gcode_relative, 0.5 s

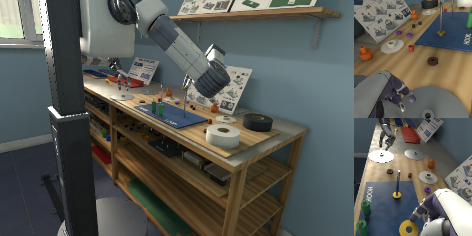R 431 -90 988, -38 21 -90, 48 88 0, 15, tips 16 26 124, 15 68 125, 7 45 63, -10 43 56, -22 42 51. L 372 478 868, -31 -31 -90, -71 70 0, 22, tips 15 -21 124, 15 -72 125, 6 -44 74, -10 -40 66, -22 -39 60. Base. Camera -333 -915 1208, 62 71 -33, 77 -64 5

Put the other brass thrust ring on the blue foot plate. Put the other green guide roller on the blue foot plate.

T1 G91 G1 X2.5 Y-3.9 Z-8.0 A0.0 B-0.1 C-0.6 S0.3
T2 G91 G1 X0.0 Y0.0 Z0.0 A0.0 B0.0 C0.0 S22.0
